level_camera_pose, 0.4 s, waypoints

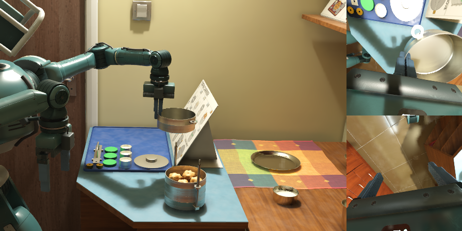R -264 522 1093, 1 100 1, 18 -1 98, 110. L -30 546 1686, -1 100 1, 100 1 -1, 2. Base. Camera 797, 1 31 95, 100 -5 0
R434631523501600501518499598110 L493637672499600501600501499002 B500500500

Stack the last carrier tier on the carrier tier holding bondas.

L502635637500600500596500471000
